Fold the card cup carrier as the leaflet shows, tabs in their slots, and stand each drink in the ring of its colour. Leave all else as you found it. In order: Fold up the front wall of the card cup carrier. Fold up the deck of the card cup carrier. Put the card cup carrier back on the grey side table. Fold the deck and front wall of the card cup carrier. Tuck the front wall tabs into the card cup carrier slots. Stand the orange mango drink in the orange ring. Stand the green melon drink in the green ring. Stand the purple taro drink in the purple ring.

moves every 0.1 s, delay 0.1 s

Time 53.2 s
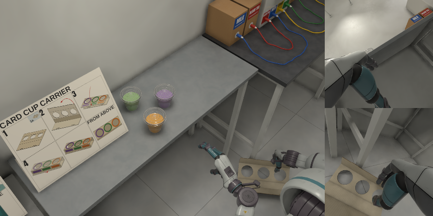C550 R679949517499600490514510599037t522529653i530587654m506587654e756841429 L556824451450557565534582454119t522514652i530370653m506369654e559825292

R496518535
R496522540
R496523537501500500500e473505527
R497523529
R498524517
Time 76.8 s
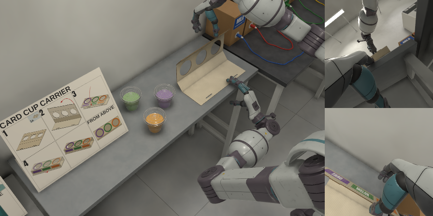C550 R554732565522595477434532568084t521505653i530610654m505610655e657717528 L590798532433524570518597483119t522514652i530369653m506370654e555793403

R491520518488500488500
R492522517489500488500 Li500515504
R493520515490500489500 Li499517504
R496513509495500494500 Li499518504
R498505505499500498500
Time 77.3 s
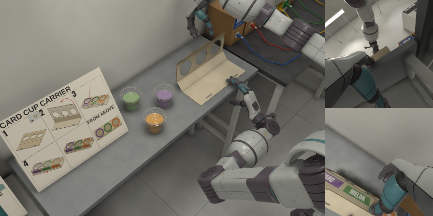C550 R551741571541581457444559558084t521505653i530610654m505610655e636705520 L590799532433524570517597483119t522514652i530370653m506370654e555793403

Li499518504
R500501502 Li499517504
Li500517504
hold
R499502502 Lm501504501
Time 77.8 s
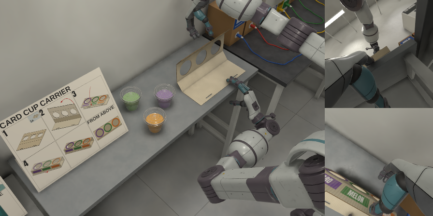C550 R551741572541581458444559558084t521505653i530610654m505610655e636705520 L590799532433524570517597484119t522514652i530371653m506370654e555793403

hold
hold
hold
hold
Lm500504500
hold
hold
hold
Lm499503501
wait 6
Lm500504500
hold
hold
hold
hold
hold
Lm501504501
hold
hold
hold
Li499517504
hold
hold
Lm500503501
hold
hold
R496514505
R493527508500501500500
R492537510 Lm499504500
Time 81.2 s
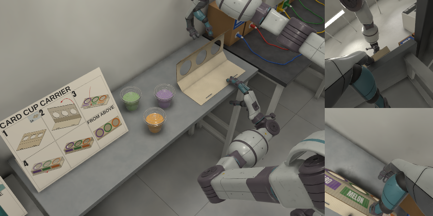C550 R551745573541581457444559558084t521505653i530610654m505610655e634706518 L590799532433524570517597484119t522514652i530371653m506370655e555793403

R493536509
R502525500502501501500
R511511490503501503500e540532519
R518505485505500505500t502503500e554536524
R520502482506500507500t502505501e557535521
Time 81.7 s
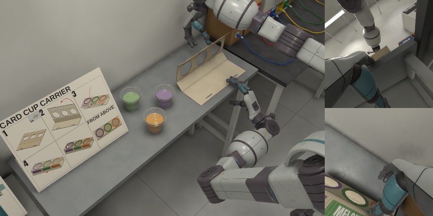C550 R551756572539583459444556560088t521501653i530610654m505610655e643717522 L590799532433524570517597483119t522514652i530371653m505370654e555793403

R521501479508501508500t500506501 Li500517504m500503500
R523501477509501509500t500507501
R524504476509500510500t501508500 Lm501503501
R524509476510500511500t501508500
R523513478510500511500t501508500
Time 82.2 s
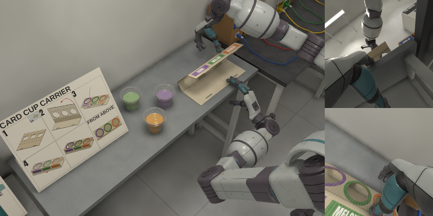C550 R562756560525593474436536568086t521504653i530610654m505610655e672734528 L590799532433524570517597483119t522514652i530371653m506370654e555793403

R519515481508500509500
R514514486507500508500t501507501e537517498
R511514489507500507500 Lm500504500
R509512491506500506500t500501500
R505509495t499500500
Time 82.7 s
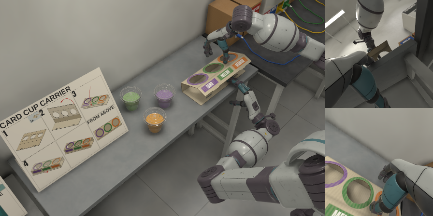C550 R570762552510599490432515572080t522510654i530610654m505610655e691744527 L590799532433523570517597484119t522514652i530371653m506370654e555793403

R501505499t499500500
Rt499499500
Rt499499500
Rt499498500
hold
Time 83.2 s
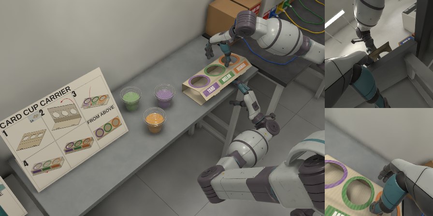C550 R571764551509599491432513572081t522509654i530610654m505610655e692744527 L590799532433523570517597484119t522514652i530371653m506370654e555793403

R500502501t499497500 Lm500503501
hold
hold
Rt500498499
Rt500498499
hold
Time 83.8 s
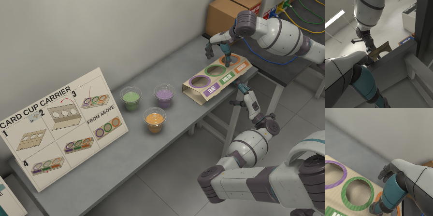C550 R571764551509599491432513572083t521506653i530610654m505610655e692744527 L590799532433523570517597484119t522514652i530371653m506370655e555793403

Rt500498500
hold
hold
hold
hold
L499505500
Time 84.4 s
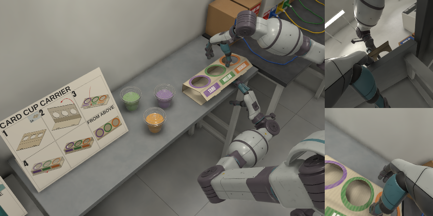C550 R571764551509599491432513572084t521506653i530610654m505610655e692744527 L590799532433523570517597484119t522514652i530371653m506370655e555793403

L499501500
L499499501
Rt499499500 L499499501
L499499500m500499500
L500500500m500497499
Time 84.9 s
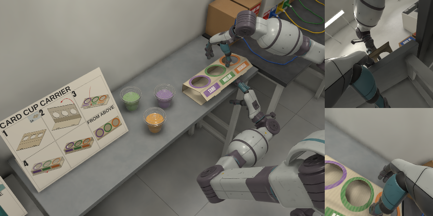C550 R571764552509599491432513572085t522505653i530610654m505610655e692744527 L590797532433524570517597483118t522514652i530378655m506372655e554792403

Rt499500500 L500501500
hold
hold
Rt499501501
hold
hold
Rt499501500
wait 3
Rt499501499
hold
Rt499502499 Li499508501
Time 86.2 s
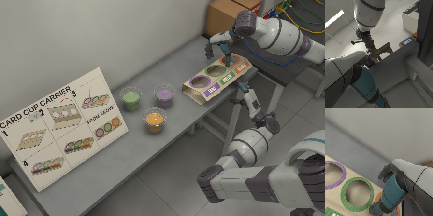C550 R571764551509599491432513572084t521505653i530610654m505610655e692744527 L590796532433524570517597483119t522514652i530380656m506370654e554792403

hold
hold
hold
Li500508502
Rt500501501
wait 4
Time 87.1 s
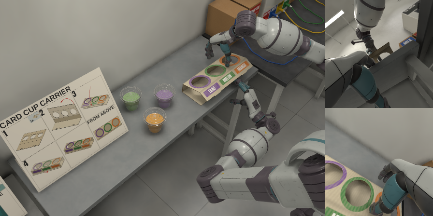C550 R571764552509599491432513572084t521506653i530610654m505610655e692744527 L590796532433524570516597483119t522514652i529379656m506370654e554792403

hold
Li500507501
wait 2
Li500508502
hold
Li500508502
Li500505501
Li500504500
Li500503500
Li500503500
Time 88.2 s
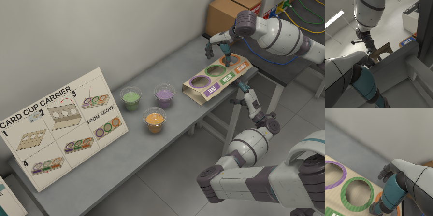C550 R571764552509599491432513572084t521506653i530610654m505610655e692744527 L590796532433524570517597483119t522514652i530379656m506370654e554792403

Li500503501
hold
Rt500501499 Li500505501
hold
Li500506501
Li500508502
hold
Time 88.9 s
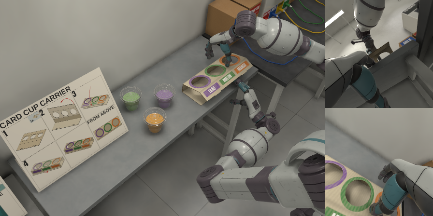C550 R571764552509599491432513572084t521506653i530610654m505610655e692744527 L590796532433524570517597483119t522514652i530379656m506370654e554792403

Rt500501501 Li500508502
Li500506501
Li500505501
hold
Li500504501
Li500505501
hold
hold
hold
hold
hold
Rt501501500
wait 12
Li499505501
hold
hold
hold
hold
Li500504501
hold
Li500502500
Li500502501
Li499506502
Li499507502
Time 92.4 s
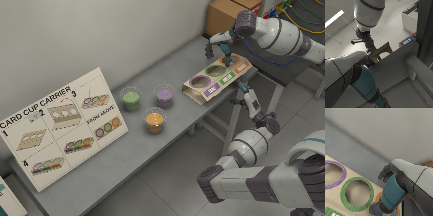C550 R571764552509599491432513572084t521506653i530610654m505610655e692744527 L590796532433524570517597483119t522514652i529377656m506370654e554792403

Li499506501
Li499504501
Rt500500501 Li500501500
Rt500500501 Li500503501
Rt500501500 Li501501500
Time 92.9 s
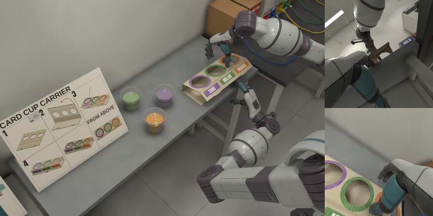C550 R571764552509599491432513572083t521506654i530610654m505610655e692744527 L590796532433524570517597483119t522514652i529378656m506370654e554792403

Rt500500499 Li501497499
Li502493498
Li501490497
Li501489496
Li499493497
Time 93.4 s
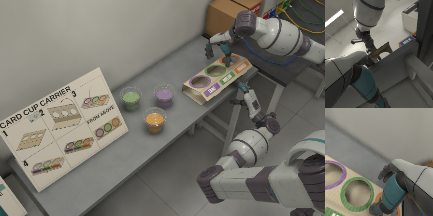C550 R571764552509599491432513572084t521505653i530610654m505610655e692744527 L590797532433524570517597482119t522514652i530369653m506370654e554792403

L501499499i499499500
L504499496i500502501
L509499491
L513499486e501503495
L517498482499501499500e501504494
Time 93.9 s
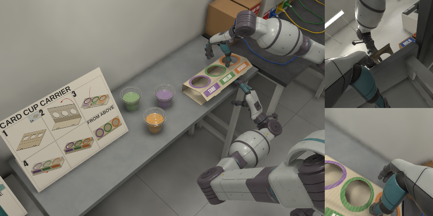C550 R571764552509599491432513572084t521505653i530610654m505610655e692744527 L594796528433524570517597482119t521514652i530370653m506370654e555793402

Rt500501501 L519498479498501498500e502506491
L520493477496500496500e504507489
L520486478493500493500e504506490
Rt500502500 L517478483490500491500e504505494
L513474489488500489500e505503499
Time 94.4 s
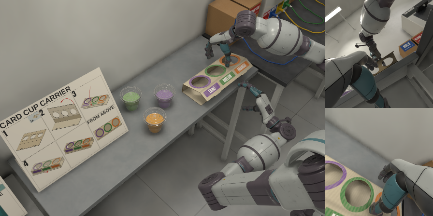C550 R571764552509599490432513572084t521506654i530610654m505610655e692744527 L604790516438541567528591470119t521514652i530370653m506370654e556796397

L509472494488500489500e507502504
L507473496489500490500e508501507
L505482497492500493500e507501506
hold
hold
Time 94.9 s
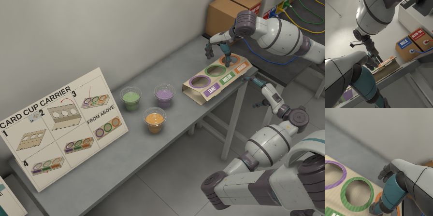C550 R571764552509599491432513572083t521506653i530610654m505610655e692744527 L607781514445558560539582457119t521514652i530370653m506370654e559797399

Rt501501500 L500500500
Ri500499500
R500502500499500499500t500503500i500496500m500496500 L498501502
R501504500497500497500t500504500i500497500m500499500 L495502506
R501506499495500496500t500514500i500490500m500495499 L491503509
R501506499495499495500t501525499i500484500m500492499 L489504511
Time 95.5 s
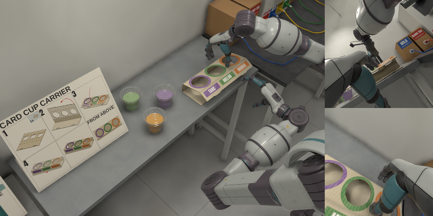C550 R571765551512598487433517572079t522508653i530607654m505608655e690744527 L606782516444557560539582458119t521514652i530370653m506370654e558797399

R500505500495499495500t501525498i500484499m500491499 L490503511e495496503
R500505500496500495500t500493500i500506500m500501501 L493502509e496496504
R500504500497500497500t499482500i500513500 L494505506e497498502
R501503499t499477500i500515500 L495508505e499500499
R501501499t499485499i500504500 L496508504e499500499
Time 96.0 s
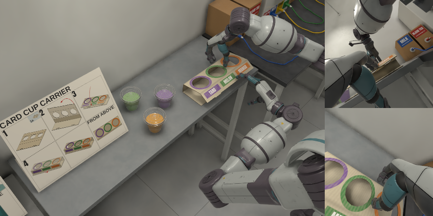C550 R572767551519596479434528569075t521510653i530606654m505605655e686743527 L601784521444557560539582458119t521514652i530370653m506369654e557795400

R501500499t500497500 L497507504i500501500m499502501
Rt500503500 L497506503m499504502
R500501500i500499500m500499499 L496505503m499505502
Rt501508500i500496500m500497499 L496505504m500506501
Rt500503500i500499500m500499500 L496504504i500501501
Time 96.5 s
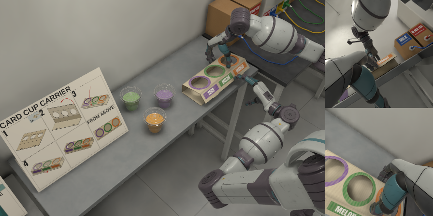C550 R572767550519596480434528570077t521508653i530606654m505606654e687743527 L600787522444557560538582458119t521514652i530371653m505371655e556795400

L496503504m501501500
L496503504i500501500m502497499
L497503504i500499500m502493498
Rm501499500 Lm502490497
Li500500501m501489498
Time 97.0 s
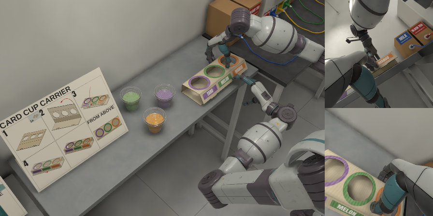C550 R572767550519596480434528570076t521511653i530607654m506607655e687743527 L599788524444557560539582458119t522514652i530370654m507369653e556795400

Li500499500
Rm500497499 Lm499498502
R501502499t500499501i501497501m500497500 L498501502i500499500m498506504
R501502498 L496502503m497511504
R501501498m500496500 L494503505m497515503
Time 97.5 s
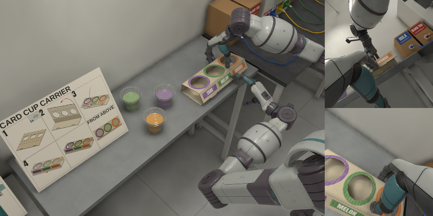C550 R572767550519596480434527570077t521510654i530607655m506607655e687743527 L599788524444556561538583458119t521514652i530371654m506368656e556795400

R501501498i500496500 L493502505m498515501
L494502505m499508499
R502501499 L494501505m501497497e497497503
R502502498502500502500t500500499i499497499 L495503504m502488497e498497502
R502504497505498505500 L496505503m504483498e499499500
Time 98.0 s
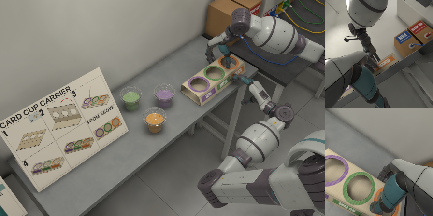C550 R572767550518597481433526570076t521510654i530607655m506607654e688744527 L596789526444557560538582458117t521514652i530372654m505379654e555794400

R503505496506498506500m500496500 L498506502m505483497
R503506496506499506500 L498505502m505484497
R502505497504500504500i500495500 L498503503m504487498
Ri500494500 Lm501494500
R501503498 Lm498500503
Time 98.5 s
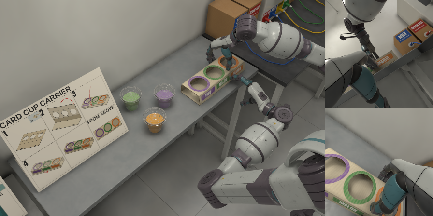C550 R573768550510599491431513571077t521510653i529608654m506607655e695747526 L596791526444556560538583459119t522514652i530372654m509367652e556795400

Rt500501501m501494500 Lm495506504
Ri500493501 Lm494507505
Lm493507504
R500502499498500498500i500492501 L496501501
R500501500496500496500m500493499 L496500501m497504501
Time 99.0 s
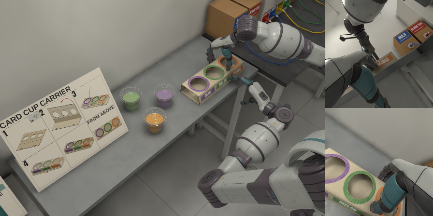C550 R573768550509599490431513571076t521511654i530608655m506608655e694747526 L597790526443555561537583459119t521514652i530372654m503373656e555795400

R499499500493500494500i500492500m500493499 L496498502m501498499
R499498501491502492500 L496496502m505492496
R500498501493502493500 L496496503m508491496
Ri500493500 L495497505m509489496
L495498506m509484496
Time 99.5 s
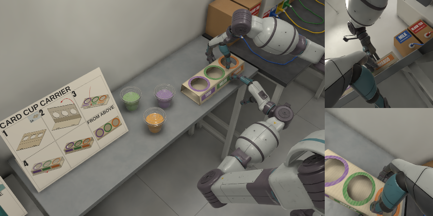C550 R572767550518596480434527570074t521511654i530605655m506606654e688744527 L596789526444556560538583458119t521514652i530372654m507375654e555795400

L495499506499500499500m506484497
L494499506i500497499m500486498
Lm493492500
Li500498499m491499502
Lm491505504
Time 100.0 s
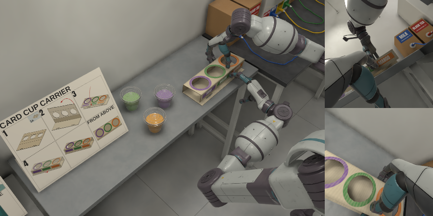C550 R572767550518596480434527570075t521511654i530606655m506606654e687744527 L595789528443556560539583459119t521514652i530370654m508368652e555794401

Lm492508505
Ri500494499m500494500 Li501494498m495508504
Lm499501503
L497501502m506491500
R502503498502500502500 L497502502i500493497m508484497e497497502
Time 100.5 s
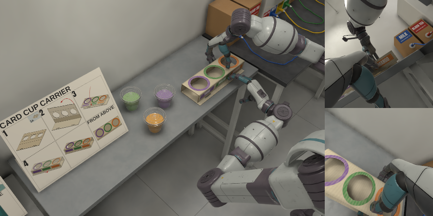C550 R572767550518596480434527570074t521511654i530606654m506606654e687744527 L595789528444556561538583459118t521514652i530373655m500379657e555794400

R503505497505499504500 L497503502i499493497m509487497
R504506496505499505500m500495500 L498503503m509489496
R503505496504499504500 L499503502i500498499m509489496
R502505497503499503500i500495501 Lm506488496
R501504498t500500499m500496500 L499500501i501495498m500486496
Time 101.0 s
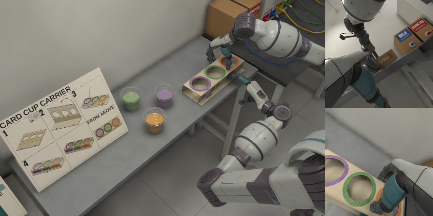C550 R573768550512599488431516571074t521510654i530604654m506605654e693746526 L595791528444557560539582459119t521514652i530372654m511372654e555794400

R501504498501499502500i500496501 L500499501i500496499m493484497
R501505498 L500499500i500497499m491486497
R502505497502500502500i500497500 L500498500m490490499
R502506497503500502500t500501500m500497500 L499498500m490494500
R501507498503499502500t500502500 Lm493500502
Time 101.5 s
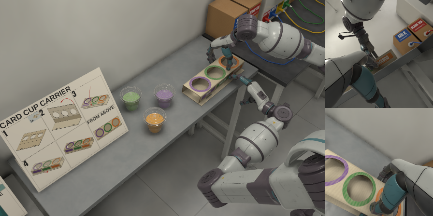C550 R573768549509599491430513571075t521509653i530604655m506605655e695747526 L596791527444557560539582458119t521514652i530370654m504366653e555794400

R501508498m500497499 L498499501m497503503
Rt500502501i500497500e507502499 Lm504505504
Rm500498499 Lm509506503
Rt500503501i500498499 Lm509505501
Lm509501498
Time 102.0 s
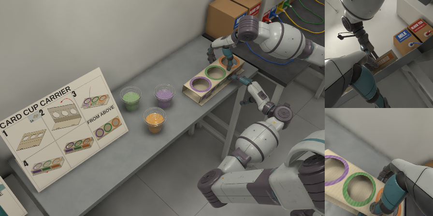C550 R573768549509599492430512570075t521509653i530604655m505604654e696747526 L596791527444557560539582458119t521514652i530370653m506373657e555794400

Lm505495496
Rt500504501i500499500m500499500 Li500501500m498495497
R500507500502500502500m501499500 L500500500i499504501m495497499
R499506501i500499500m501500500 Lm492498500
R499505502t501504500i500499500 Li500502501m495499501
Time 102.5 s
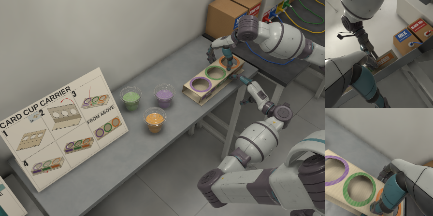C550 R573768549508599492430512570074t521510654i530605654m506605654e696747526 L596791527444557560539582458119t521514652i530373654m508370654e555794400

R499505502 L500500500i500499500m498500500
R499504502i500500501 Li501497499m501500500
R499504501 L500501500m502500500
Ri500500501
R500503500m499500500 Li500496499m502500500
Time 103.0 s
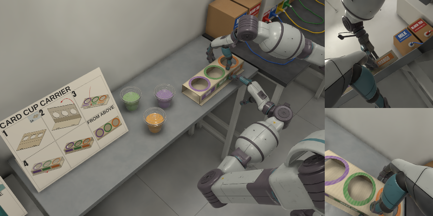C550 R572767550508599492430511570074t521511653i530606655m506605654e695747526 L596791527444557560539582458119t521514652i530375655m505370654e555794400

hold
Ri500499499 Lm502500501
Lm501500501
Lm500500501
Rt501501500 Lm499499500
Lm498499499
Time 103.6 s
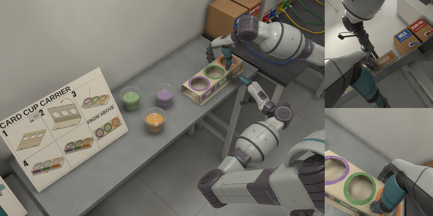C550 R572767550507599493429510570074t521512653i530606654m505606654e695747526 L596791527444557560539582458119t521514652i530370654m506370655e555795400

R500504500 Lm497498498
R500505500t501500500 Lm497498498
R501506500 L499500501
Rm500499501 L499500502m501500500
R501506499i500498501 L498501502m503501501
Rt501499500 L498501502m505501503
Rm501498500 L498502503m506502503
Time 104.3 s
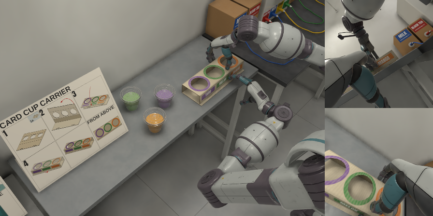C550 R572767550507599493429510570074t521512653i530606655m505607655e696747526 L596790527444557560539582458119t521514652i530370654m505370653e555794400

Rt501498500 L497503504m506502503
R501507500 L496503505m505499502
Rt501497500i500497500m500497499 L496503505m503496500
R500508499 L496504506m500492498
R500509499t501496500 Lm497489496
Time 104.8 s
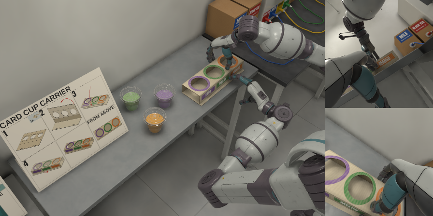C550 R572767550507600493430510570074t521512653i530606655m506607655e696747526 L595790527443555560538583460119t521514652i530370654m509374656e556795400

Ri500497499 L496504505m495489496
R501510499 Lm494487496
Rt501496501m500497500 Lm494486497
Lm495488498
R501509499t501495501 Lm498491499
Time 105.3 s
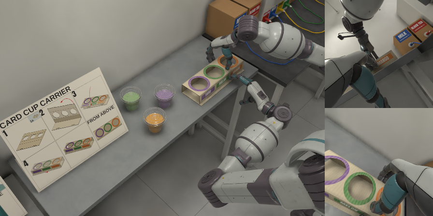C550 R572767550507599492430511570074t521512653i530606654m506606654e695747526 L596791528443556561538583459119t521514652i530370654m504370653e556794400

Lm501495501
Lm503498502
R501508499t501494500i500497501 Lm505501503
R501507499m500497500 L495502504m506501503
R501506499 L495503505
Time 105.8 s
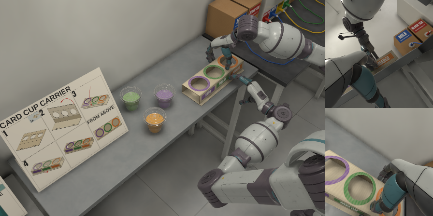C550 R572767550508599492430511570075t522511654i530606654m506606654e695747526 L595790527443555561538583459119t521514652i530370654m506372654e555794400

Rt500496499 Lm504498502
R501505499 L495504506m502493500
Rm500495499 L495505506m499489499
R502505499t500501500i499495500 L495504506m497486497
R502505498t500504500 Lm494485496
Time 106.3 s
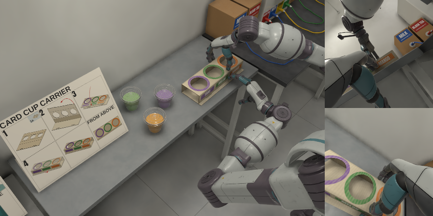C550 R572768550506600494430509570081t522506653i530608655m506608654e696747526 L595791528443556560538583460119t521514652i530370654m507372656e556794400

Lm494486496
Ri500492500m501492499 Lm495486496
R502506498t499504501i500491500 Lm497487496
Rm501491500 L496500502m500487497
Rt499504501i500490500m500490500 Lm503488498
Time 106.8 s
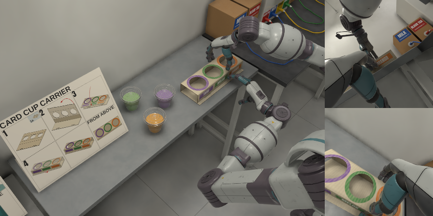C550 R572767550506600494430509570080t522508653i530609654m506609654e696747526 L595792529444556560538583458119t521514652i530370654m503369653e555794400

R502507498t499504500i500489500 Lm505491500
Rt499505500m500489499 Lm506494501
Ri500488500 Lm506497501
R502508498m501489499 L498501503m505496501
R502509498t499506500m501488499 L499502502m504495501
